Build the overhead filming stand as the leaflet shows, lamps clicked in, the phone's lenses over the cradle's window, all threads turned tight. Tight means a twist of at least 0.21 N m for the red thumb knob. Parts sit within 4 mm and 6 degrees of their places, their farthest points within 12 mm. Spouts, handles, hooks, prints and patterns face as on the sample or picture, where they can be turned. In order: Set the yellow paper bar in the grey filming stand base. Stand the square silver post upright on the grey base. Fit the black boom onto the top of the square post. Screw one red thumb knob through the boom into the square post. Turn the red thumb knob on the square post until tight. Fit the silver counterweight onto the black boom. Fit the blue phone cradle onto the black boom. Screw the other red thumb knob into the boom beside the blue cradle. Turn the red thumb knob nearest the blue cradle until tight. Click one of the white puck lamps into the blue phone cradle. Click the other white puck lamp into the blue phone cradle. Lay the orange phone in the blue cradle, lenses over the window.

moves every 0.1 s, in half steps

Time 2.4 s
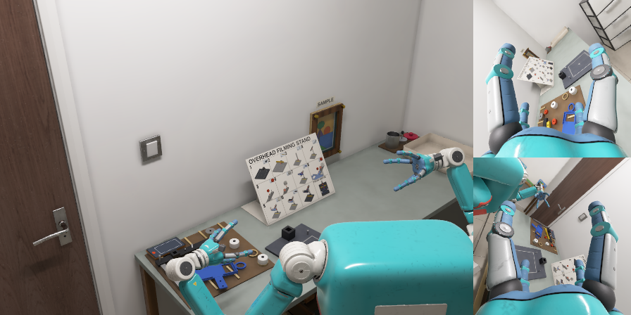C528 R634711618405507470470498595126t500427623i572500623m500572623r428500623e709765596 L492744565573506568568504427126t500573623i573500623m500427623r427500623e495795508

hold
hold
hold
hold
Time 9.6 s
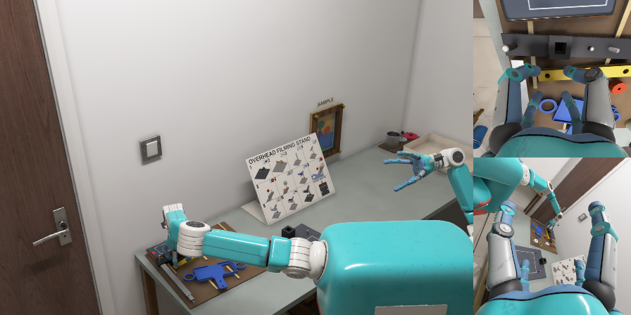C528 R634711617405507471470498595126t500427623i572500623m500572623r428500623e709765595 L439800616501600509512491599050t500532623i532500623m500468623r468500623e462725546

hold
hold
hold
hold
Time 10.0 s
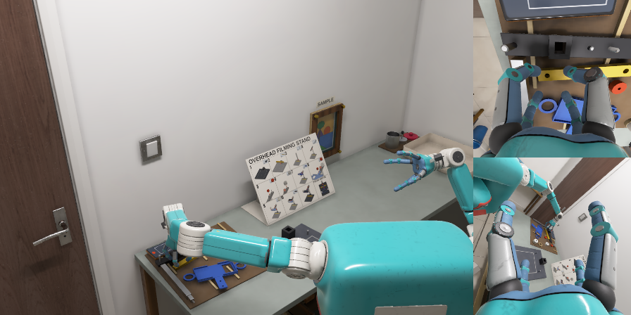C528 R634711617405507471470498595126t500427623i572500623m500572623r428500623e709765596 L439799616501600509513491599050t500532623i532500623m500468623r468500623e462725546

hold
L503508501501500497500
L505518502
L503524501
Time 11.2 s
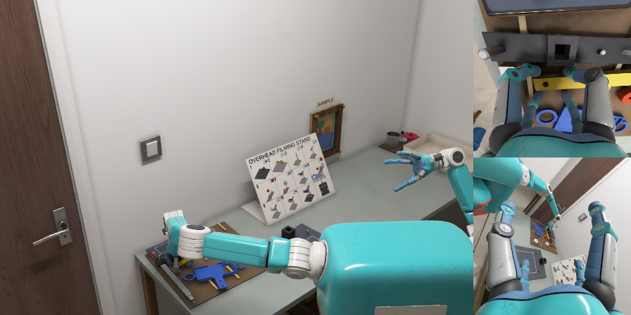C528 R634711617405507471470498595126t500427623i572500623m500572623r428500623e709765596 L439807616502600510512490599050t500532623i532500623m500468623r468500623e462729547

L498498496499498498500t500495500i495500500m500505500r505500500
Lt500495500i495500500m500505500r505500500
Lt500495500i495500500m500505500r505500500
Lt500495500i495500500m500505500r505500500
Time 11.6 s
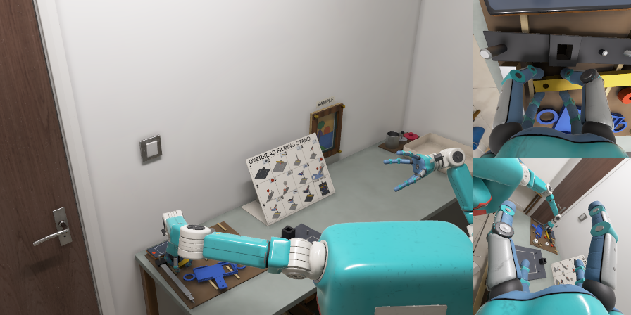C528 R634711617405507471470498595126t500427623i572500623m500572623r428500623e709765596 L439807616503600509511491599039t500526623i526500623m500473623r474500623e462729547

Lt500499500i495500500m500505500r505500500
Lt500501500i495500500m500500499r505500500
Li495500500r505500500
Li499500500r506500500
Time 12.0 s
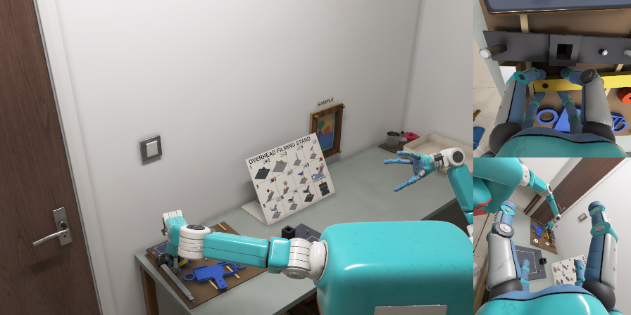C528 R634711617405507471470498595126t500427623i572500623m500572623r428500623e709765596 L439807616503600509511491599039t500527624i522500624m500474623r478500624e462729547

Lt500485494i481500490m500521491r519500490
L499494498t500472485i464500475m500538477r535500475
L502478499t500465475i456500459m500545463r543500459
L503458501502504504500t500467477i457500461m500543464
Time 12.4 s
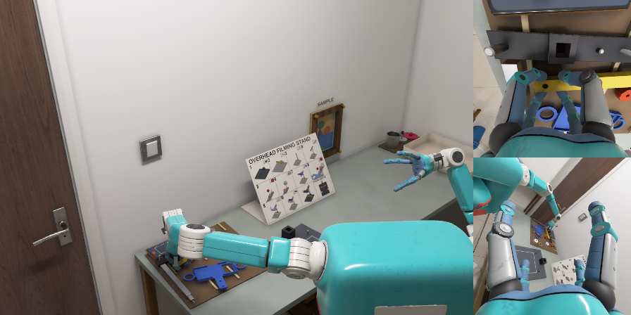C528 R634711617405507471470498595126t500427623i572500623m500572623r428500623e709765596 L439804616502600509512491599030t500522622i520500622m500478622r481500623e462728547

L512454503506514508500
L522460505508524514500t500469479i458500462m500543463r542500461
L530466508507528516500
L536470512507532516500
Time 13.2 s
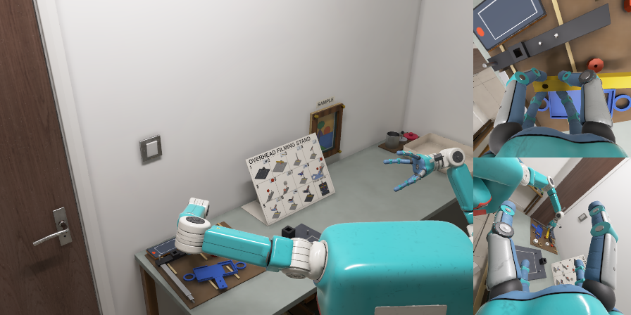C528 R634711617405507471470498595126t500427623i572500623m500572623r428500623e709765596 L454791621485597521555490583030t500521622i520500622m500478622r481500623e462718541

L554478517504534514500
L554478517503536512500
L557480518502536510500e502496508
L557482518500536509500e502498514
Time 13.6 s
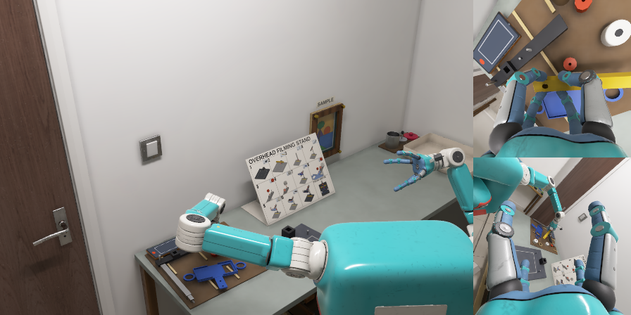C528 R634711617405507471470498596126t500427623i572500623m500572623r428500623e709765596 L466787626482595528576495565030t500521622i520500622m500478622r481500623e463717542

L557482518500536509500
L557482518500536509500
L559482519497536508500
L559484519497536508500
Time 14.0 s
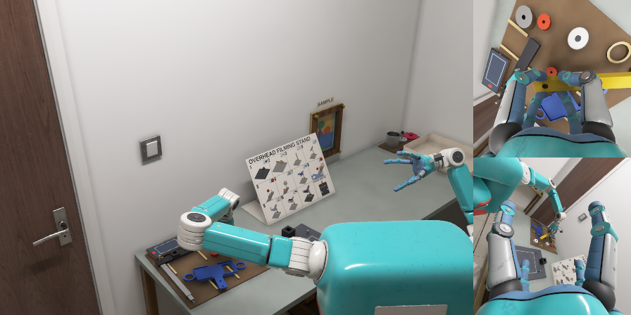C528 R634711617405507471470498595126t500427623i572500623m500572623r428500623e709765595 L479784630484594531591502541030t500521622i520500622m500478622r481500623e463718546

L557486520497536508500
L558488517496536506500
L559490519498536505500i458500463m500543462
L559492519498536505500
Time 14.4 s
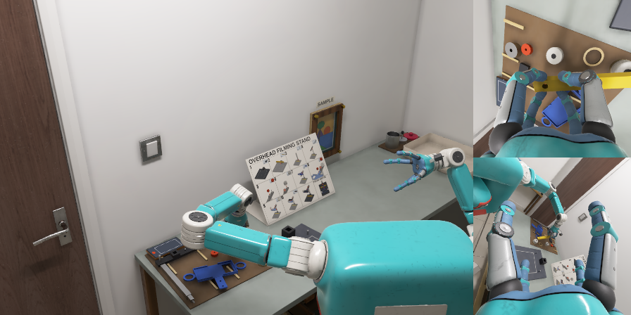C528 R634711617405507471470498595126t500427623i572500623m500572623r428500623e709765595 L492783635487593533599508514030t500521622i520500622m500478622r481500623e464722553

L559496519496536506500
L559496519497536508500
L559498519499538507500
L561500518499538507500
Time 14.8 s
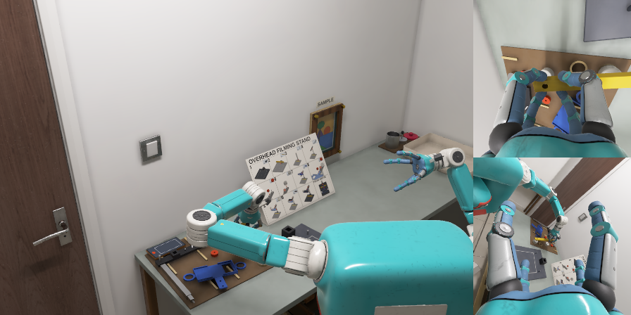C528 R634711617405507471470498595126t500427623i572500623m500572623r428500623e709765595 L505783639491593535598514486030t500521622i520500622m500478622r481500623e467727561

L558500517499536507500
L559500519499536507500
L559500519497536508500
L558500517497536508500
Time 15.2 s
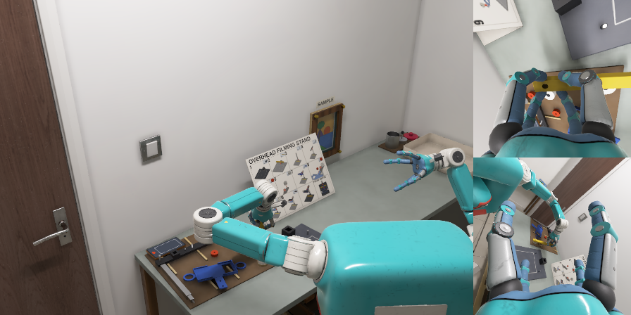C528 R634711617405507471470498596126t500427623i572500623m500572623r428500623e709765595 L519784644495594535589520459030t500521622i520500622m500478622r481500623e472731570

L561500518499536507500
L558502517499536507500
L558502517497536508500t500470480i458499463m500543461r542499461
L559502519496536506500
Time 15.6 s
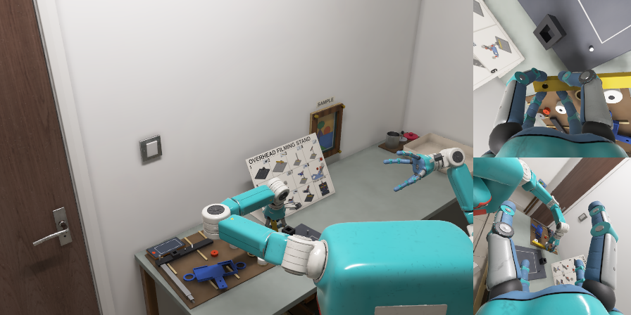C528 R634711617405507471470498596126t500427623i572500623m500572623r428500623e709765595 L532785648499594535573524436030t500522622i520500622m500478622r481500623e478734579

L557502520494536507500
L557502518494538507500
L556502516492536506500
L554504517490536507500
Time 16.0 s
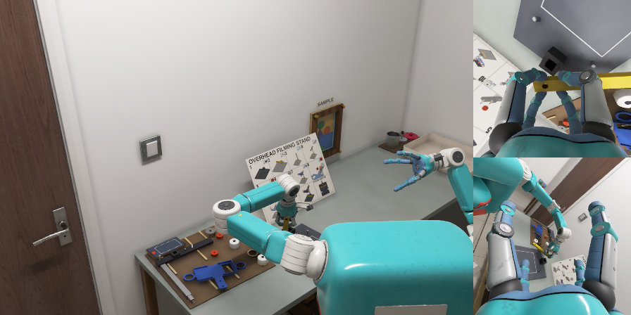C528 R634711617405507471470498596126t500427623i572500623m500572623r428500623e709765595 L544786652503596529551523417030t500522622i520500622m500478622r481500623e487736588

L552506518490536507500
L550508517487534506500
L547510516485534505500
L544512515485534505500
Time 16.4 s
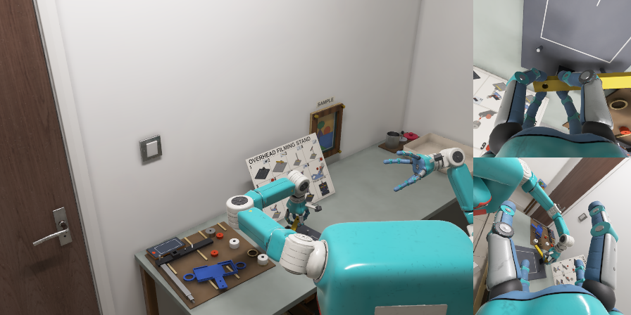C528 R634711617405507471470498596126t500427623i572500623m500572623r428500623e709765595 L555789657506598518525516405030t500522622i520500622m500478622r481500623e498737597

L539514513484532503500
L536520512482532504500
L529524511482530504500
L523524507484528503500i458499464m500543460r542499461
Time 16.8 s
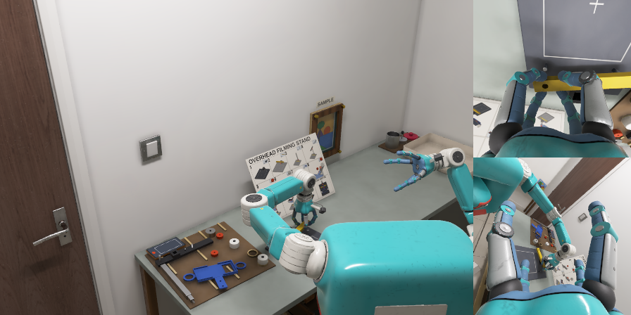C528 R634711617405507471470498596126t500427623i572500623m500572623r428500623e709765595 L563795659506600503502503400030t500522622i520500622m500478622r481500623e510739603

L513520505487522501500i458499464r542499461
L507516501491514500500i458499464r542499461
L504508498496506500500i458499464r542499461
L501500497498502501500i458499463r542499460
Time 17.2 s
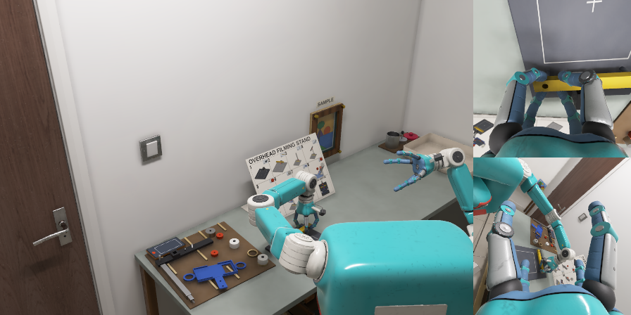C528 R634711617405507471470498595126t500427623i572500623m500572623r428500623e709765595 L564798660506600497492498400030t500522622i520500622m500478622r481500623e516741604

Li458499463m500543459r542499460
Li458499463r542499460
L501496497501500502500i458499464r542499461
L502500495505500506500i458499464r542499461
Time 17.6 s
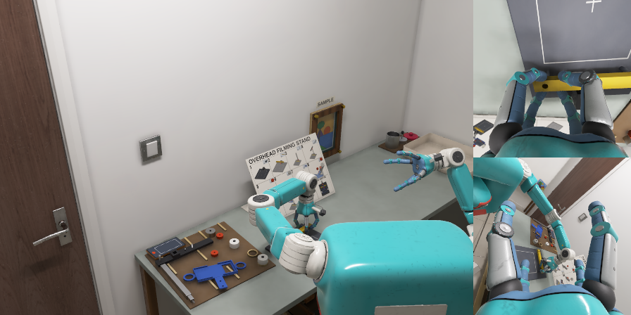C528 R634711617405507471470498595126t500427623i572500623m500572623r428500623e709765595 L564798659505600498492498400030t500522622i520500622m500478622r481500623e516741605

L503504492507498510500t500470481i458499464r542499461
L502506495i458499464r542499461
L501508497501500502500i458499464r542499461
L499512498i458498464r542499461
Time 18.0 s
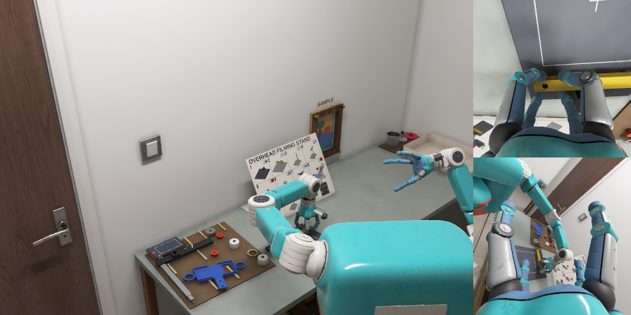C528 R634711617405507471470498595126t500427623i572500623m500572623r428500623e709765595 L565801659501600500493500400030t500522622i520500622m500478622r481500623e516741605

L499514498i458498464r542499461
L499514498i458498464r542499460
L499514498i458498464r542499461
L499512498i458498464r542498461
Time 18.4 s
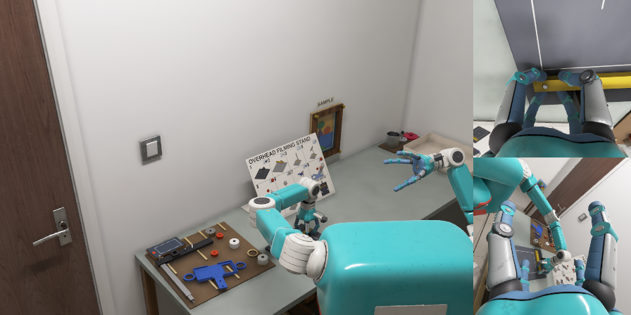C528 R634711617405507471470498595126t500427623i572500623m500572623r428500623e709765595 L565805659501600500493500400030t500522622i520500622m500478622r481500623e517743604

L499510498i458498464r542498461
Li458498464r542498460
Li458498464r542498460
Li458498464r542498461
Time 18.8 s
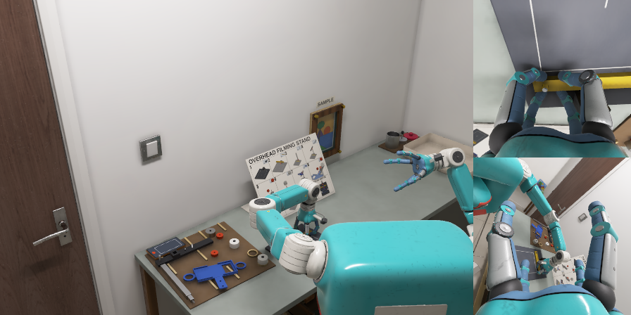C528 R634711617405507471470498595126t500427623i572500623m500572623r428500623e709765595 L564806659501600500493501400030t500522622i520500622m500478622r481500623e517744604

Li458498464r542498460
Lt500477487i465498476m500537472r535498473
Lt500492496i486499494m500515493r514499493
L502496499t500501500i501500500m500499500r499500500
Lt500502500i502500500m500498500r498500500
Lt500502500i503500500m500497500r497500500
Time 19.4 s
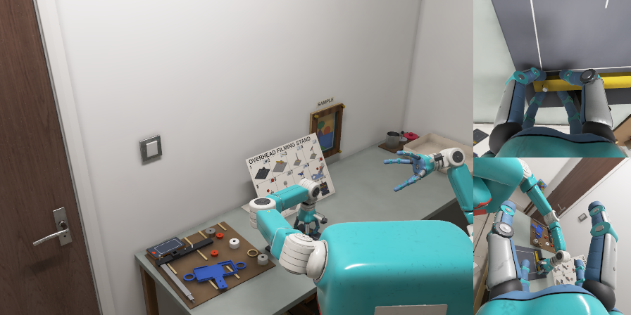C528 R634711617405507471470498595126t500427623i572500623m500572623r428500623e709765595 L565806659501600500493500400036t500525622i522500623m500476622r478500623e517744604

Lt500503500i504500500m500497500r497500500
Lt500513500i515500500m500487500r484500499
Lt500515500i516500500m500485500r483500499
Lt500509501i511500501m500490501r488500500
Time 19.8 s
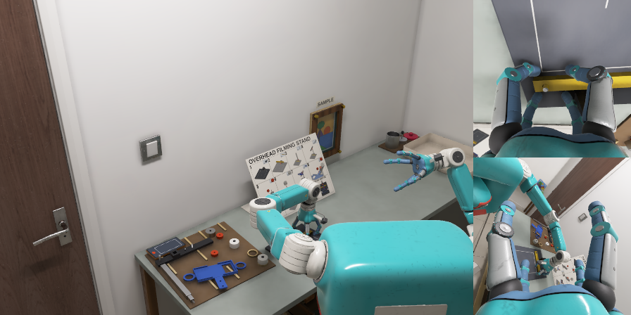C528 R634711617405507471470498595126t500427623i572500623m500572623r428500623e709765595 L565806659501600500493500400060t500537622i535500623m500464623r466500623e517744604

Lt500501500i504500500m500497500r496500500
L499494498t500498501r498500501
L500476500m500501500
L500454500504496500500
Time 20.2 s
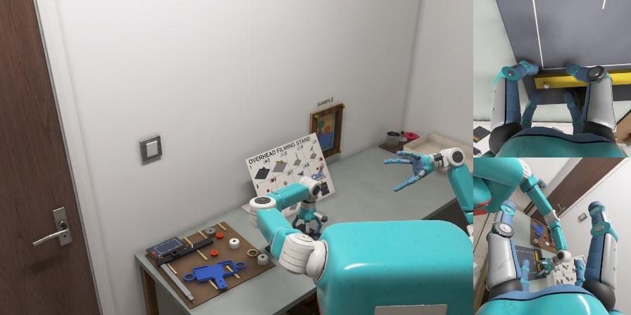C528 R634711617405507471470498595126t500427623i572500623m500572623r428500623e709765595 L565803659501600501493501400060t500536623i536500623m500463623r463500623e517743605

L493442494514490498500
L479440488523484496500r501500500
L460450474526478495500
L443464462526476495500
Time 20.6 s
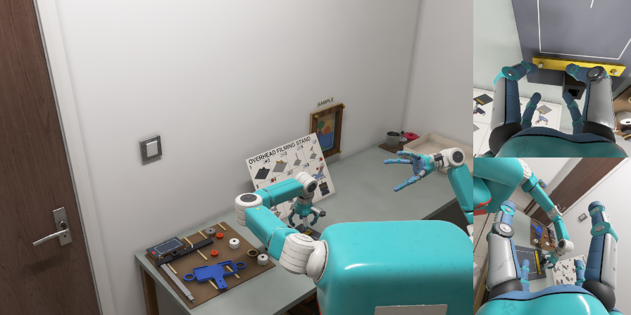C528 R634711617405507471470498595126t500427623i572500623m500572623r428500623e709765595 L558792656502598518507518402060t500536623i536500623m500463623r464500624e505737601

L429476451523474494500
L420484444521472493500
L413490441515472495500
L410496438510472498500
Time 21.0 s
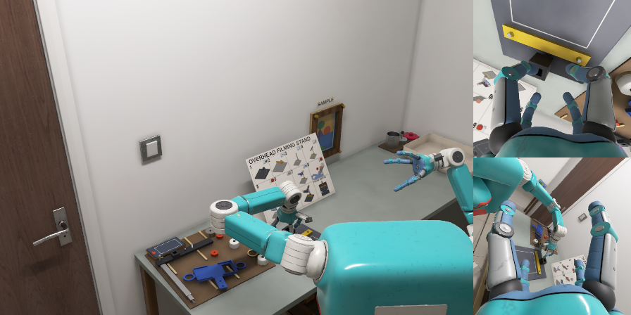C528 R634711617405507470470498595126t500427623i572500623m500572623r428500623e709765595 L543789646501595531526530408060t500536623i536500623m500463623r464500624e484734586

L411498440504470498500
L411498440499470498500
L411500440497472497500
L411500440497472497500
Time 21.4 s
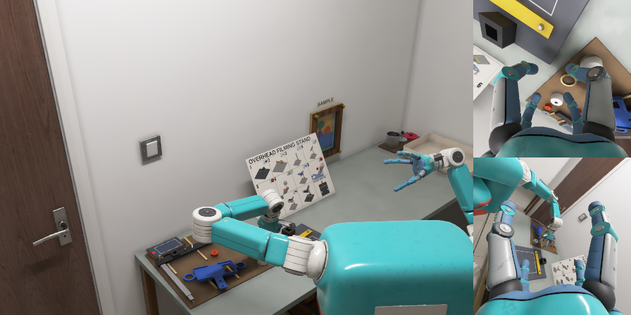C528 R634711617405507470470498595126t500427623i572500623m500572623r428500623e709765595 L520789631495595531548530418060t500536623i536500623m500463623r464500624e471729569

L409500440495470498500
L409500440496470500500
L412500441497472499500
L411500440497472499500
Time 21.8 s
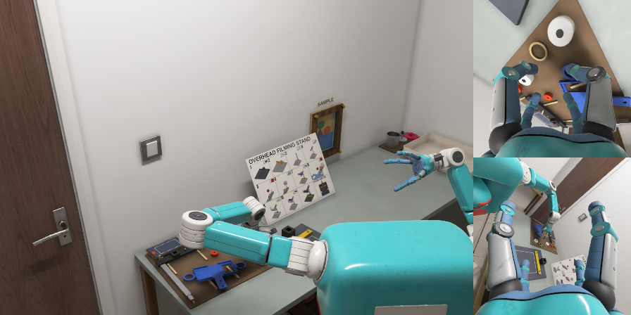C528 R634711617405507470470498595126t500427623i572500623m500572623r428500623e709765595 L500790618489596527566527430060t500536623i536500623m500463623r464500624e464720550

L409500440497470499500
L411500440498470501500
L411502440498472501500
L409502440498472501500
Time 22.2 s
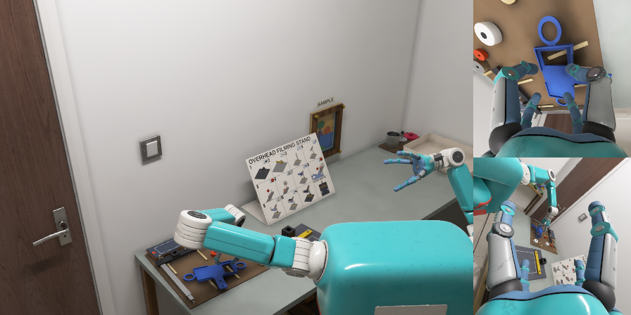C528 R634711617405507470470498595126t500427623i572500623m500572623r428500623e709765595 L480791605484596523580526446060t500536623i536500623m500463623r464500624e464708534

L409502440498470501500
L411502440499470498500
L411504440500472496500
L412508441502472495500e514476467
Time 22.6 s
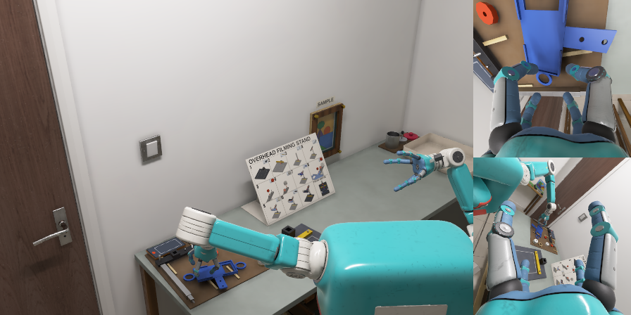C528 R634711617405507471470498595126t500427623i572500623m500572623r428500623e709765595 L460792592481596518590524465060t500536623i536500623m500463623r464500624e468698524

L416514446504472494500e508488474
L427520452505474491500
L448524464505478491500
L468522477504484494500
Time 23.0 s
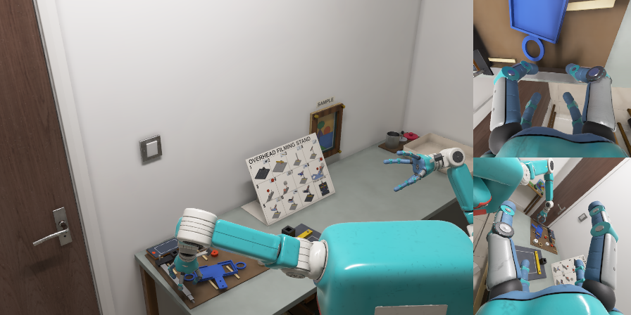C528 R634711617405507471470498595126t500427623i572500623m500572623r428500623e709765595 L446797583484597519597519483059t500536623i536500623m500463623r464500624e469697521

L486512489
hold
L500498500
hold
L500500500t500495500i496500501m500504501r505500500
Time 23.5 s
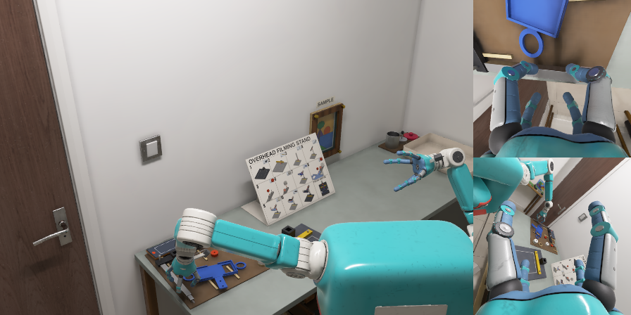C528 R634711617405507471470498595126t500427623i572500623m500572623r428500623e709765595 L445799582484597519597519485059t500536623i536500623m500463623r464500624e468697521

L500512500r506500500
L501526502500498500500t500494500i495500500m500505500r506500500
L501530502t500494500i494500500m500506500r506500500
L500526500t500494500i494500500m500506500r506500500
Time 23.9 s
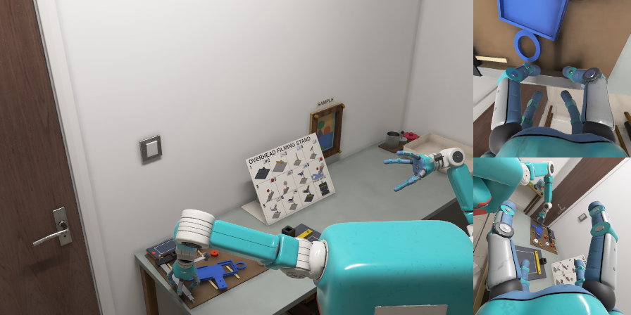C528 R634711617405507471470498595126t500427623i572500623m500572623r428500623e709765595 L445803583484597519597519485048t500530623i532500623m500468623r470500624e467700523

L500520500t500494500i494500500m500506500r506500500
L500512500t500494500i494500500m500506500r506500500
Lt500494500i494500500m500506500r506500500
Lt500495500i494500500m500506500r506500500
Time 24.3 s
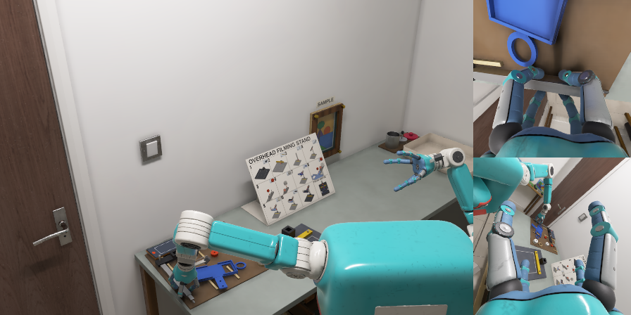C528 R634711617405507471470498595126t500427623i572500623m500572623r428500623e709765595 L445807583484597519597519486033t500522623i525500624m500475624r477500624e466702525

Li494500500m500506500r504500500
Lt500500499i494500499m500502499r501500499
Lt500498499i498500499m500503498r504500498
L499500498t500484493i480500489m500522489r524500488
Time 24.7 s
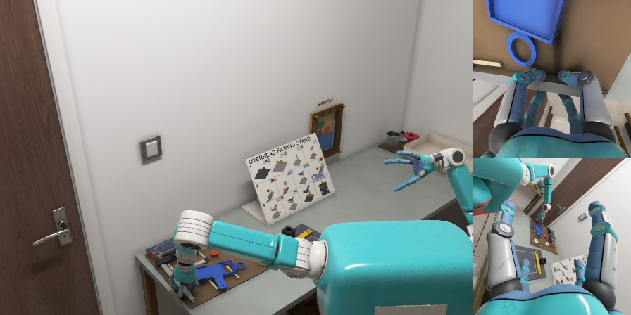C528 R634711617405507471470498595126t500427623i572500623m500572623r428500623e709765595 L445807583484597519597519485030t500521623i521500623m500478623r478500624e466702525

Lt500472483i464500474m500538474r539500473
Lt500466474i457500460m500545460r545500458
Lm500543461r544500459
Lt500468475
L500494500
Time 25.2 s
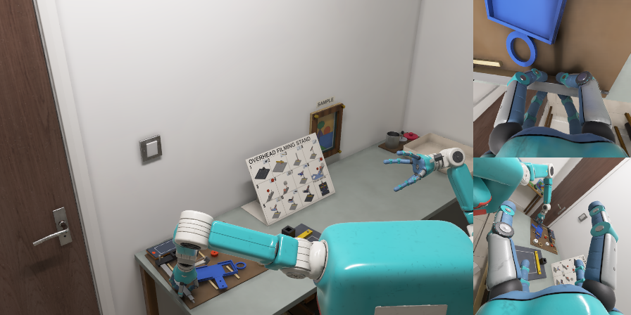C528 R634711617405507471470498595126t500427623i572500623m500572623r428500623e709765595 L445807583484597519597519486024t500518622i519500622m500480622r480500623e466702525

L500476500
L503454501504498498500
L515446509509488491500
L525446517514480483500
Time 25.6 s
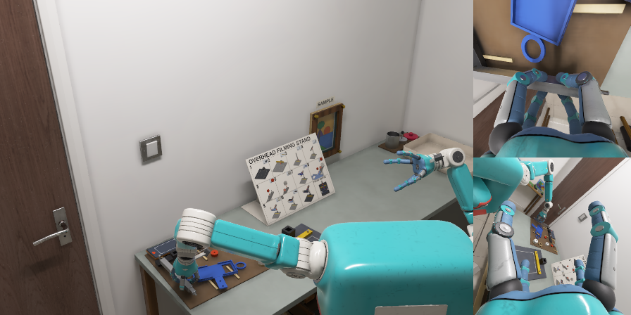C528 R634711617405507471470498595126t500427623i572500623m500572623r428500623e709765595 L447798584487597522599515492024t500518622i519500622m500480623r480500623e468698522

L533450524517478479500
L542454529516476477500
L550458532515476475500
L552460536515476475500
